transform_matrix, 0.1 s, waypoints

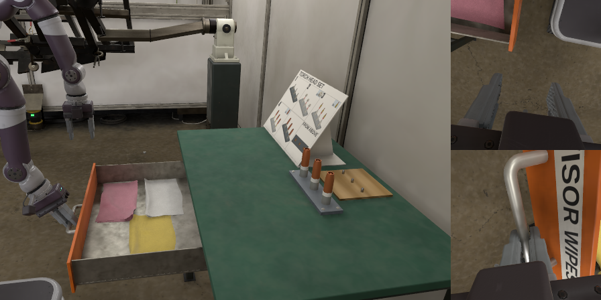R 364 -137 733, 51 -1 -86, 86 0 51, 12. L 375 162 900, 0 0 -100, -100 0 0, 60. Base. Camera 608 -1143 1414, 20 89 -41, 98 -21 4
right matrix: 0.006 0.859 0.511 0.364 1.000 0.001 -0.013 -0.137 -0.012 0.511 -0.859 0.733; gripper: 0.012
left matrix: 0.002 -1.000 -0.003 0.375 -1.000 -0.002 0.003 0.162 -0.003 0.003 -1.000 0.900; gripper: 0.060
base: 0.000 0.000 0.000

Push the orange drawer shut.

right matrix: 0.008 0.864 0.504 0.370 1.000 -0.003 -0.010 -0.135 -0.007 0.504 -0.864 0.733; gripper: 0.010
left matrix: -0.003 -1.000 0.001 0.375 -1.000 0.003 0.001 0.162 -0.001 -0.001 -1.000 0.899
